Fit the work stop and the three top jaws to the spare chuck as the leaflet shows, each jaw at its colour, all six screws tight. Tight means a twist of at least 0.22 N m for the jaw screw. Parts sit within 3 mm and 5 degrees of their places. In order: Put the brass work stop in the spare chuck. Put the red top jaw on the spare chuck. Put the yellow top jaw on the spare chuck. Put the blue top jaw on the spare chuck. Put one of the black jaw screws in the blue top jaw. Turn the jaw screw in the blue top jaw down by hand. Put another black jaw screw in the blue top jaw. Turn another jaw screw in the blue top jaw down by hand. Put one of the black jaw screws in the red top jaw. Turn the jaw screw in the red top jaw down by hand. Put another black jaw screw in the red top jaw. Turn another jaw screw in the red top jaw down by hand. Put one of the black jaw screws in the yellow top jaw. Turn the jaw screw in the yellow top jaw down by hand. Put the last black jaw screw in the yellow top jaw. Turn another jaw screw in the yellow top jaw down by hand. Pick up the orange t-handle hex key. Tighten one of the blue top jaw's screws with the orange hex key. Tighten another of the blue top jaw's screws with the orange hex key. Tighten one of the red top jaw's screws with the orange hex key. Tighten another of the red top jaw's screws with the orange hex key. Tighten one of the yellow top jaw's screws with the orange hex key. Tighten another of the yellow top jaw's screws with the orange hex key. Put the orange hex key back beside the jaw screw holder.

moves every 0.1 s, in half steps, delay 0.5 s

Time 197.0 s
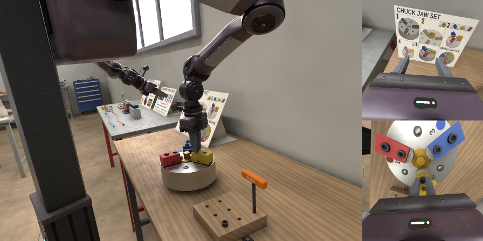C515 R505583441500600500561500580014e548479391 L470547561570557543553500415070e366456517

R500502498500618500500
R500502498500618500500
R500502498500618500500
R500502498500618500500
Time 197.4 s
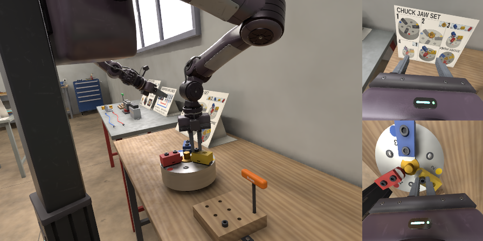C515 R505583441500600500600500504014e546486386 L470547561570557543553500415070e366456517

R500502498500618500500e495510495
R500502498500618500500e500502500
R500502498500618500500e503498504
R500502498500618500500
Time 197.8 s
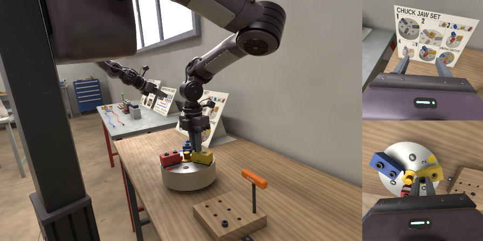C515 R505583441500600500557500418014e543491382 L470547561570557543553500415070e367456517

R500502498500618500500e500500500
R500502498500620500500e500500500
R500502498500618500500e502498502
R500502498500616500500e502500500
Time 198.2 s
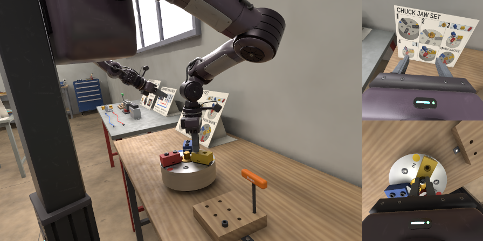C515 R505583441500600500483500401014e542494380 L470547561570557544553500415070e367456517

R500502498500618500500e502498500
R500502498502618500500
R500502498502618500500
R500502498500610500514e488520490
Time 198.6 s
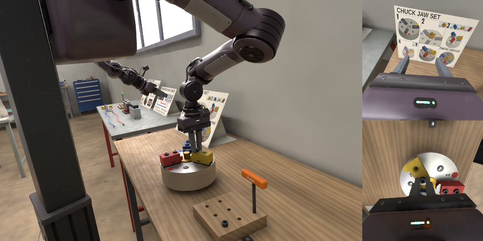C515 R505583441500600500413500451014e542494380 L470547561570557544553500415070e367456517

R500502498500568502507
R500502498500524500500
hold
hold
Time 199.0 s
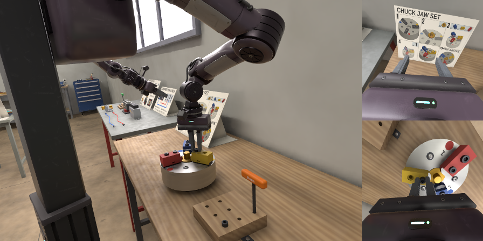C515 R505583441500600500411500547014e541495380 L470547561570557544553500415070e367456517

hold
hold
hold
R499498496502492500500
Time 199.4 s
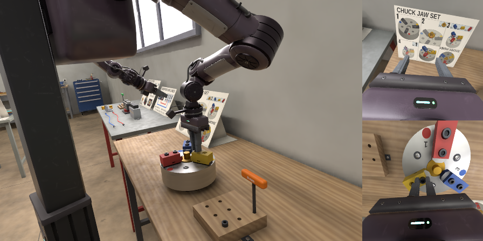C515 R505583441500600500447500585021e540498378 L470547561570557544553500415070e366456517

R500498498500452500500
R502498498500408500500
R500498498500388500500
R500498498500386500500e515474518
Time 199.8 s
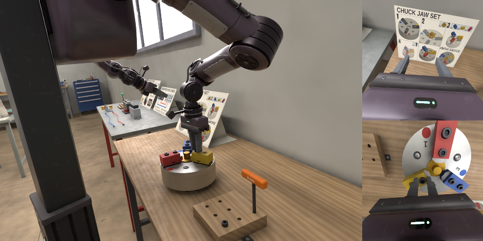C515 R505583441500600500447500585021e539498378 L470547561570557544553500415070e366456517

R500498498500386500500
R499500496500386500500
R499500496500384500500e513474520
R500498498500384500500
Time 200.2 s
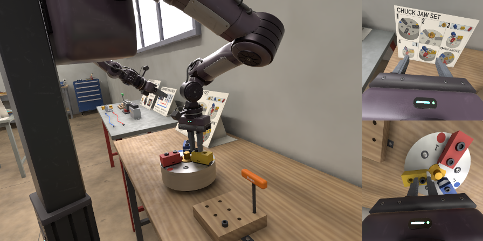C515 R505583441500600500414500552021e541496379 L470547561570557544553500415070e366456517

R500498498500386500500
R499498496500386500500
R499498496500384502500e510468523
R500498498500384500500
